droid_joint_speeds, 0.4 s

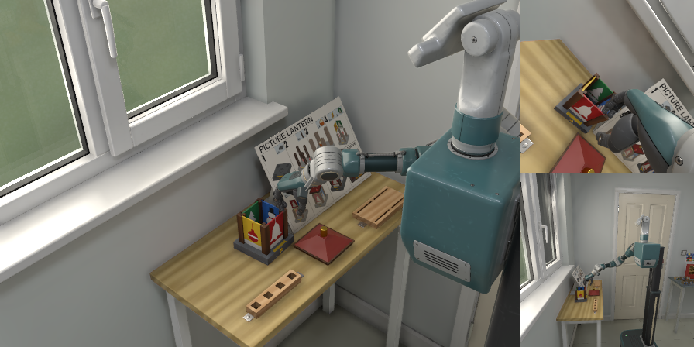R joints 31 42 -47 99 21 -61 38, 578 -179 150, 6 -10 -99, 99 13 5, 36, tips 15 21 124, 24 72 125, 7 72 125, -10 40 66, -21 39 59. Torso joints 825. Base. Camera -240 871 1192, 54 -62 -57, -77 -64 -5

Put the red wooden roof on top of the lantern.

[-0.23, 0.36, -0.13, 0.26, -0.18, 0.13, -0.25, 0.63, 0.000, 0.000, 0.000, 0.000, 0.000, 0.000, 0.000, 0.000, 0.000, 0.000, 0.000, 0.000, 0.000, 0.000, 0.000, 0.000, 0.000, 0.000, 0.000]
